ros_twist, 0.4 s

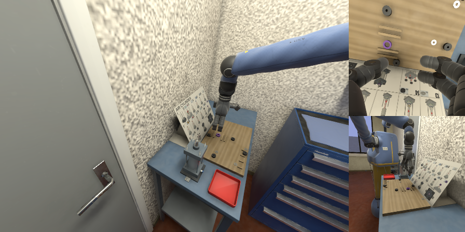R 781 -126 145, 0 0 -100, -97 24 0, 55, tips 0 -47 174, 15 32 160, -15 30 160. Base. Camera 144 13 618, 81 17 -56, 20 -98 0

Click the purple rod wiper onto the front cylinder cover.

twist: {linear: {x: 0.125, y: -0.063, z: -0.146}, angular: {x: 0.01, y: 0.02, z: 0.08}}
gripper: {position: 0.033}
thumb: {thumb_x: 0.000, thumb_y: 0.033, thumb_z: -0.024}
index: {index_x: 0.000, index_y: -0.001, index_z: 0.002}
middle: {middle_x: 0.000, middle_y: 0.000, middle_z: 0.002}
cmd_vel: {linear: {x: 0.000, y: 0.000}, angular: {z: 0.000}}
